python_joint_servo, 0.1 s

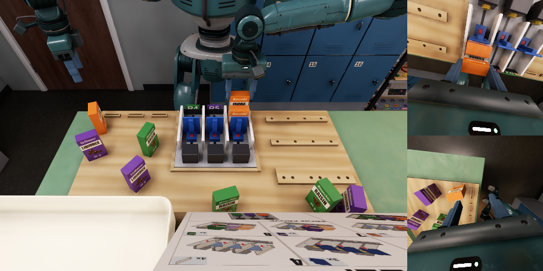R joints 119 69 -117 113 -81 88 -79, 402 -331 1044, -1 -1 -100, -86 -50 1, 62. L joints 103 44 -106 126 -87 80 -88, 354 147 994, 1 1 -100, 21 -98 -1, 55. Torso joints 436. Base. Camera 903 164 1447, -63 -15 -76, -21 98 -1
right.servo_j([2.081, 1.207, -2.036, 1.976, -1.406, 1.528, -1.375])
right.gripper.move(0.062)
left.servo_j([1.794, 0.775, -1.847, 2.197, -1.520, 1.388, -1.538])
left.gripper.move(0.055)
torso.move(0.436)
base.move(0.000, 0.000, 0.000)

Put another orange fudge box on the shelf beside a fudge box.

left.servo_j([1.752, 0.771, -1.870, 2.183, -1.575, 1.359, -1.540])
left.gripper.move(0.049)
